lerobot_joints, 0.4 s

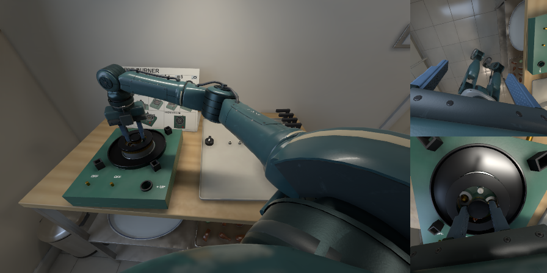R joints 83 21 -73 64 77 -99 60, 584 -144 978, 1 1 -100, -34 -94 -1, 39. L joints 155 57 -116 116 -48 104 -104, 309 251 1210, 0 0 -100, 34 -94 0, 110. Torso joints 397. Base. Head -41 40. Camera 93 -56 1335, 58 -50 -64, -65 -76 0
{"right_j1.pos": 82.6, "right_j2.pos": 21.0, "right_j3.pos": -72.9, "right_j4.pos": 63.6, "right_j5.pos": 77.2, "right_j6.pos": -99.2, "right_j7.pos": 60.2, "right_grip.pos": 35, "left_j1.pos": 155.3, "left_j2.pos": 57.4, "left_j3.pos": -116.3, "left_j4.pos": 115.9, "left_j5.pos": -47.5, "left_j6.pos": 103.7, "left_j7.pos": -104.4, "left_grip.pos": 100, "t1.pos": 397.0, "forward.pos": 0.0, "left.pos": 0.0, "turn_left.pos": 0.0, "pan.pos": -40.9, "tilt.pos": 39.9}

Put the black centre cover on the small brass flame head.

{"right_j1.pos": 82.6, "right_j2.pos": 21.1, "right_j3.pos": -72.9, "right_j4.pos": 63.7, "right_j5.pos": 77.2, "right_j6.pos": -99.1, "right_j7.pos": 60.3, "right_grip.pos": 49, "left_j1.pos": 155.3, "left_j2.pos": 57.4, "left_j3.pos": -116.3, "left_j4.pos": 115.9, "left_j5.pos": -47.5, "left_j6.pos": 103.7, "left_j7.pos": -104.4, "left_grip.pos": 100, "t1.pos": 396.9, "forward.pos": -0.1, "left.pos": 0.0, "turn_left.pos": 0.0, "pan.pos": -40.9, "tilt.pos": 39.9}
